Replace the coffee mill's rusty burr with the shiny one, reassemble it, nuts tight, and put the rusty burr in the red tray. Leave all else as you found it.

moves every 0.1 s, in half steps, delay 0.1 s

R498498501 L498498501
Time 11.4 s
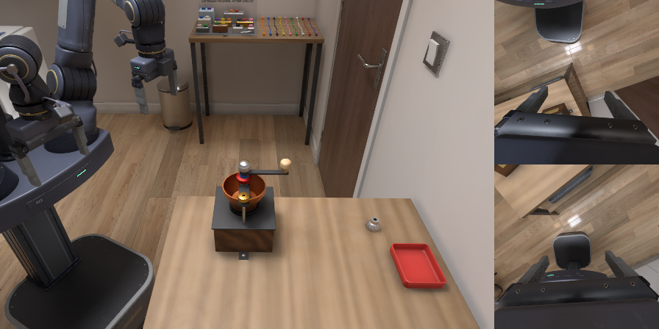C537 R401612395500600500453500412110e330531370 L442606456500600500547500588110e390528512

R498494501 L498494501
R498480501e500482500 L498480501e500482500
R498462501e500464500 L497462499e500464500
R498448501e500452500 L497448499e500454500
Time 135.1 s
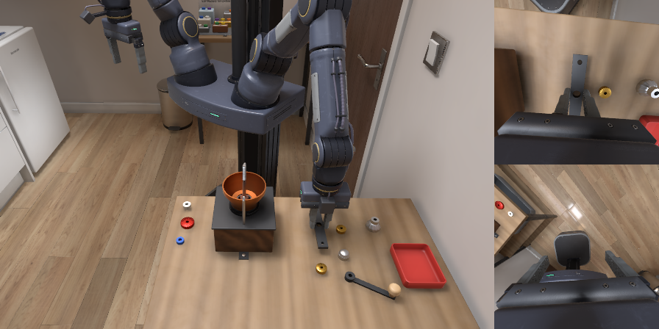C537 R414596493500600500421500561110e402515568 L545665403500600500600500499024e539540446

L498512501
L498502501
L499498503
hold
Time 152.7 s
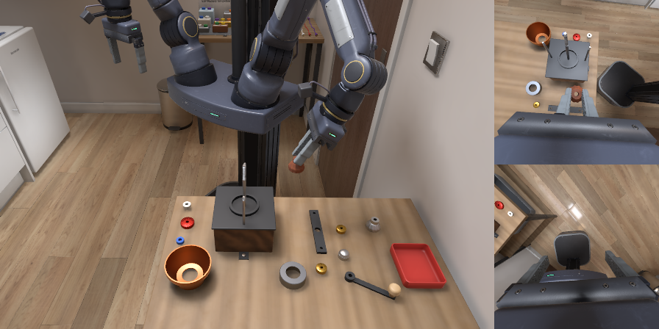C537 R414596494500600500421500561110e402515568 L531620412452587500501500600019e539519471

L604588531e540544453
L598596528
L584606524
L566612520
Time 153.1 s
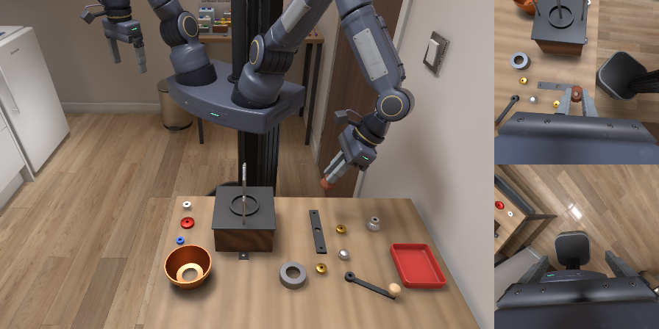C537 R414595494500600500421500561110e402515568 L550637417451587500501500600019e547529461

L543606515
L517586506
L503560505
L501534502499500498515
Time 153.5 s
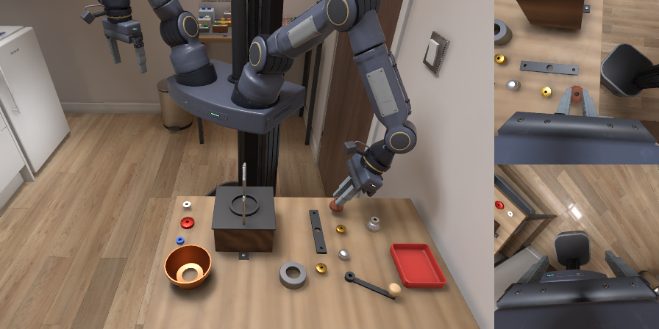C537 R414596493500600500421500561110e402515568 L560660420452588501501500600019e555543452

L501512502
hold
hold
hold
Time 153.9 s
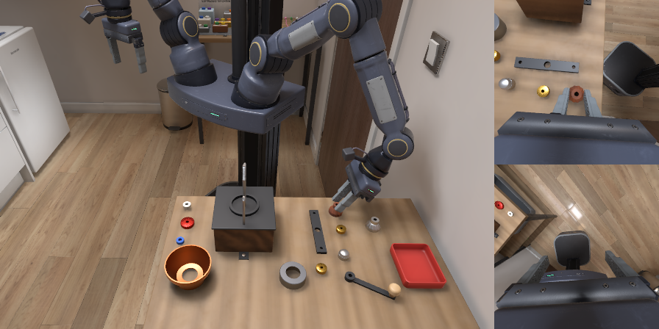C537 R414596494500600500421500561110e402515568 L560663420452588500501500600034e556546450

hold
hold
L499498503
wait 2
L499480503
L504462500500496500500
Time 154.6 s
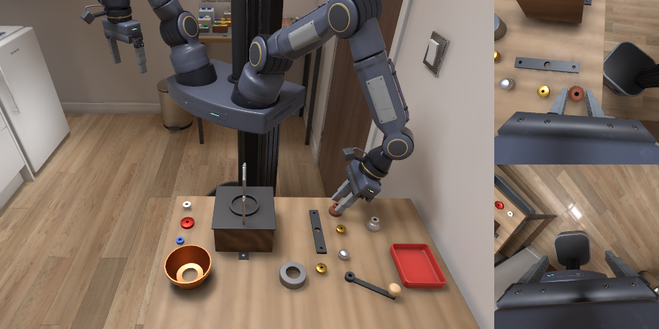C537 R414596493500600500421500561110e402515568 L560663420452588500501500600034e556546450

L523448487500476500500
L543448474500450500500
L561458462500420500500
L570476457500398500500
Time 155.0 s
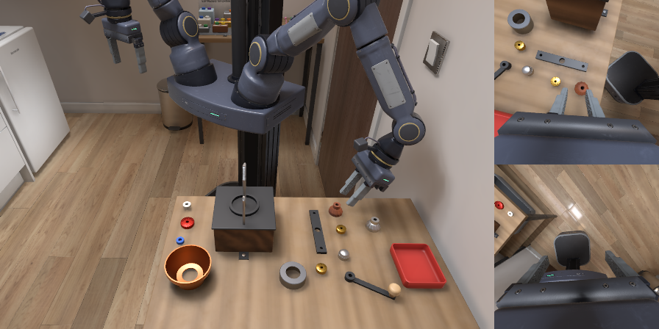C537 R414596494500600500421500561110e402515568 L566653416454588489477500597034e556541454

L573490458497388499500
L566500463497390499500
L548508476500414500500
L527510487500440500500
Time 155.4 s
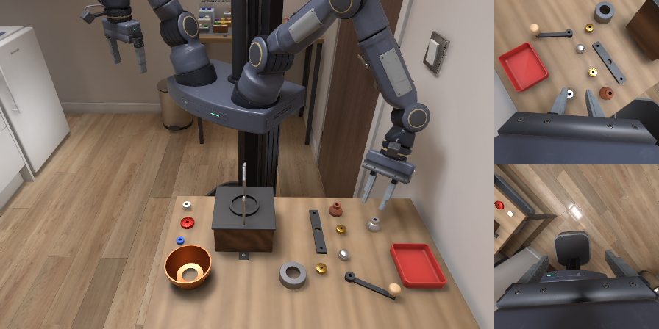C537 R414596493500600500421500561110e402515568 L578652408471588462421500561034e556538457

L510508494499470498500
L503500501499490498500
L499498503
hold
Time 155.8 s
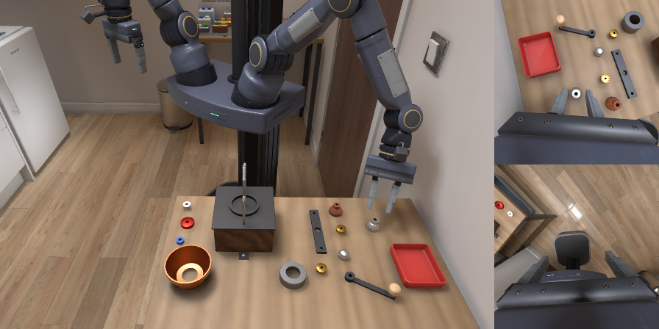C537 R414596493500600500421500561110e402515568 L582654406483588456407500537034e556537457

L499500503
L498510501
L498522501
L498534501
L499538503
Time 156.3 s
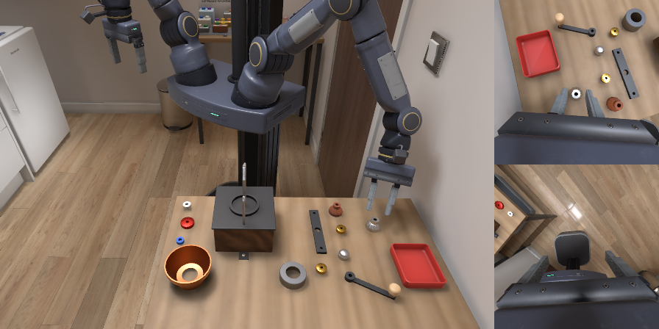C537 R414596494500600500421500561110e402515568 L582656406483588456407500537034e556539456

L499532503
L500520504
hold
L499502503
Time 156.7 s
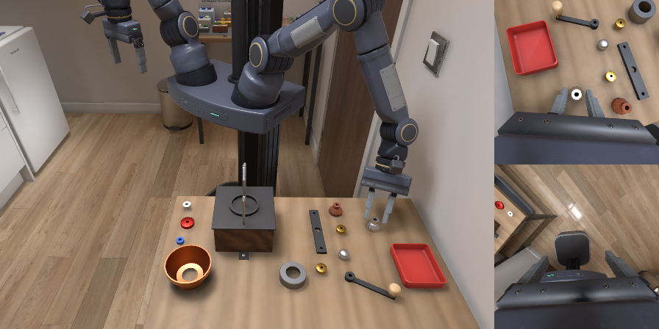C537 R414596493500600500421500561110e402515568 L582663406482588456407500537034e559544454

hold
L499498503500500500476
hold
hold
hold
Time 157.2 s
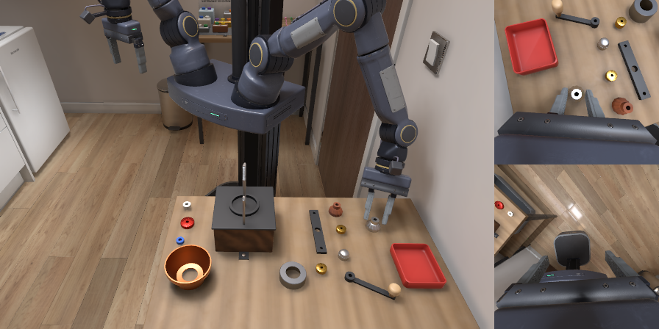C537 R414596493500600500421500561110e402515568 L582663406483588456407500537034e559544454

hold
hold
hold
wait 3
L498480501
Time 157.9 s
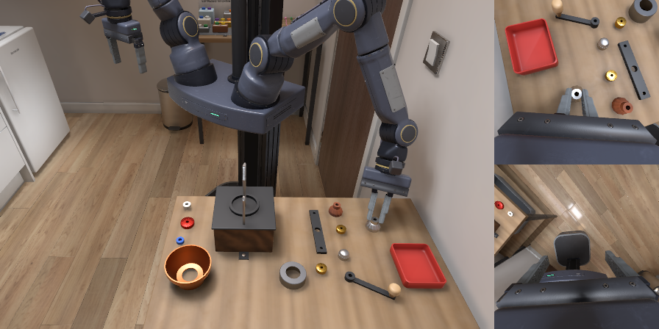C537 R414596493500600500421500561110e402515568 L582663406482588456407500537019e559544454

L495458503500502500500
L480424502500506500500
L464398502500512500500
L440388499498520501500
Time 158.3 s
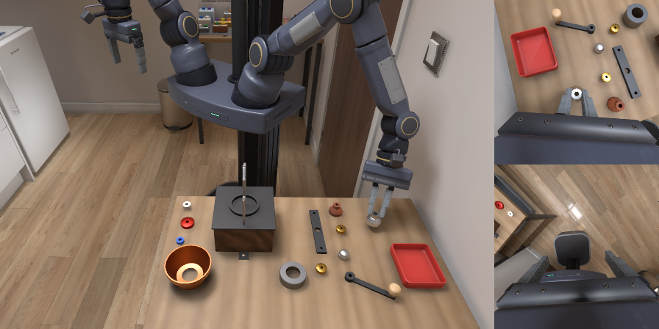C537 R414596493500600500421500561110e402515568 L581658406482588456408500538018e556538456

L422392500498526501500
L408400499500534500500
L396404498500542500500
L390414499501550502500
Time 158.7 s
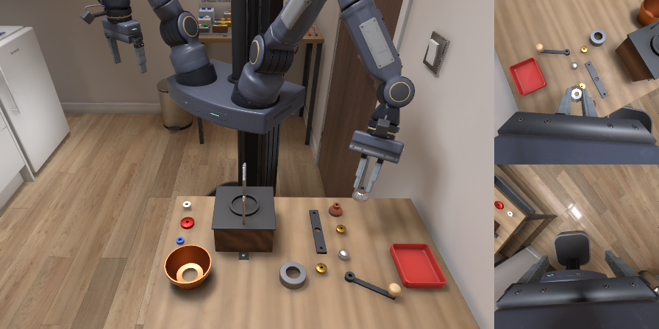C537 R414596494500600500421500561110e402515568 L565633405474588460416501555018e545523468

L384416498501558502500
L384426498500562500500
L380428498498564501500
L378432499498560501500
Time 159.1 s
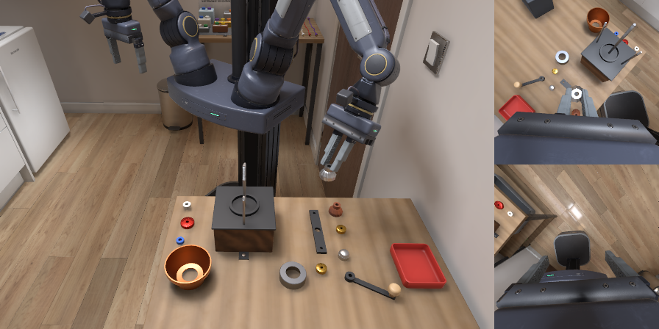C537 R414596494500600500421500561110e402515568 L542617404461588473443500583018e540517477

L378436499501554502500
L374442499501548502500
L378448499500540500500
L397460500498532501500
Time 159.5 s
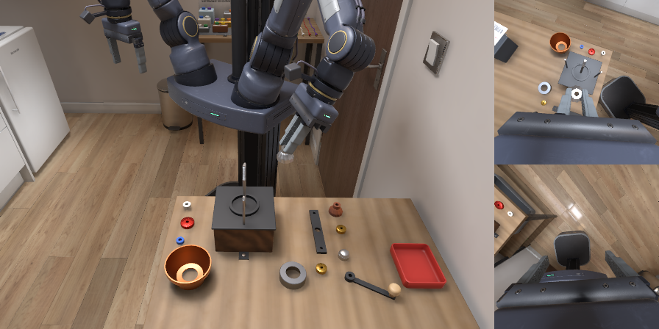C537 R413596494500600500421500561110e402515568 L516604404453588491480500598018e538515478

L418470500498524501500
L445484501501516502500
L467494502501510502500
L488498502
